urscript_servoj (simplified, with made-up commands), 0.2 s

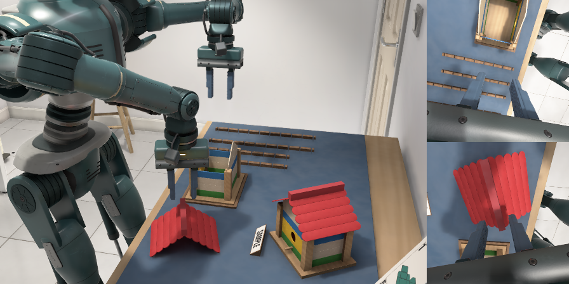R joints 108 35 -126 115 -86 62 -43, 392 -144 949, -1 0 -100, -89 -46 1, 34. L joints 88 52 -78 127 -85 94 -5, 353 161 1069, 2 -9 -100, -99 -16 -1, 40. Torso joints 456. Base. Camera 813 -945 1513, -36 82 -44, 92 39 -1
right: servoj([1.8801, 0.6086, -2.1918, 2.0088, -1.5082, 1.0757, -0.7464])
right: rq_move(175)
left: servoj([1.5340, 0.9090, -1.3620, 2.2248, -1.4776, 1.6332, -0.0862])
left: rq_move(162)
set_torso([0.456])
set_base([0.000, 0.000, 0.0000])

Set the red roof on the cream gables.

right: servoj([1.8773, 0.6079, -2.1971, 2.0097, -1.5156, 1.0683, -0.7410])
left: servoj([1.5283, 1.0894, -1.3243, 2.3371, -1.4285, 1.6452, -0.1507])
set_base([0.000, 0.000, 0.0001])
